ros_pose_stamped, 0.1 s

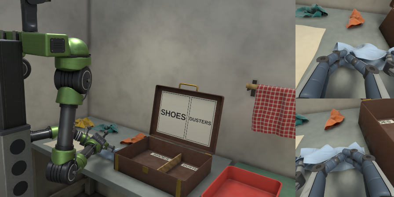R 488 -60 852, 83 0 -56, -1 -100 0, 0, tips 0 -6 143, 12 3 144, -12 7 145. L 478 63 849, 83 0 -56, 0 -100 0, 0, tips 0 10 145, 12 -2 146, -12 -2 146. Base. Camera -603 -1075 1532, 80 56 -23, 58 -81 5
right_pose: {position: {x: 0.4881, y: -0.0601, z: 0.8523}, orientation: {x: -0.883, y: 0.004, z: -0.469, w: 0.001}}
right_gripper: {position: 0.0000}
right_thumb: {thumb_x: 0.0000, thumb_y: -0.0057, thumb_z: 0.1428}
right_index: {index_x: 0.0115, index_y: 0.0026, index_z: 0.1440}
right_middle: {middle_x: -0.0115, middle_y: 0.0072, middle_z: 0.1451}
left_pose: {position: {x: 0.4785, y: 0.0628, z: 0.8491}, orientation: {x: 0.885, y: 0.000, z: 0.466, w: 0.001}}
left_gripper: {position: 0.0000}
left_thumb: {thumb_x: 0.0000, thumb_y: 0.0104, thumb_z: 0.1447}
left_index: {index_x: 0.0115, index_y: -0.0023, index_z: 0.1464}
left_middle: {middle_x: -0.0115, middle_y: -0.0020, middle_z: 0.1458}
base: {forward: 0.0000, left: 0.0000, turn_left: 0.000}

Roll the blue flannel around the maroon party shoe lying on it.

right_pose: {position: {x: 0.4851, y: -0.0607, z: 0.8469}, orientation: {x: -0.877, y: 0.004, z: -0.481, w: 0.000}}
right_thumb: {thumb_x: 0.0000, thumb_y: 0.0013, thumb_z: 0.1396}
right_index: {index_x: 0.0115, index_y: -0.0005, index_z: 0.1428}
right_middle: {middle_x: -0.0115, middle_y: 0.0006, middle_z: 0.1427}
left_pose: {position: {x: 0.4751, y: 0.0630, z: 0.8440}, orientation: {x: 0.878, y: 0.000, z: 0.478, w: 0.001}}
left_thumb: {thumb_x: 0.0000, thumb_y: -0.0012, thumb_z: 0.1397}
left_index: {index_x: 0.0115, index_y: 0.0070, index_z: 0.1422}
left_middle: {middle_x: -0.0115, middle_y: 0.0060, middle_z: 0.1420}
